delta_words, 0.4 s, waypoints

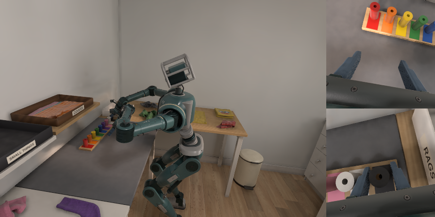R -436 695 1538, -58 81 5, 9 1 100, 40. L -307 600 1109, -57 82 8, 14 0 99, 79. Base. Camera 732, 2 35 94, 100 -6 0

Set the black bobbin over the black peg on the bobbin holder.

R right 12 up 33 near 1 L right 0 B500500500
